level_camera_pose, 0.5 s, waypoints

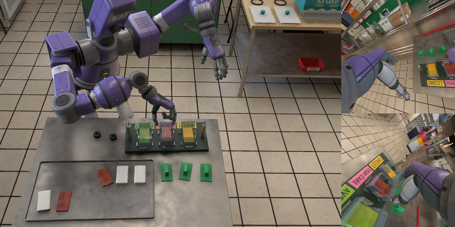R 4 1071 1037, 3 93 -36, 100 0 7, 34, tips 15 13 124, 15 81 126, 6 43 74, -10 41 65. L 186 887 1166, 0 100 0, -50 0 87, 96, tips 15 12 123, 21 -106 124, 4 -106 125, -13 -107 122. Base. Camera 2019, 2 70 71, 100 -3 0
R501768509503593464600500507034t500500500i500500500m500500500r500500500 L547722541500600500450500587096t500500500i500500500m500500500r500500500 B500500500

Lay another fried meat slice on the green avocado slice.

R480768492508593464598500521034r500500499 L546722541500600500450500587096
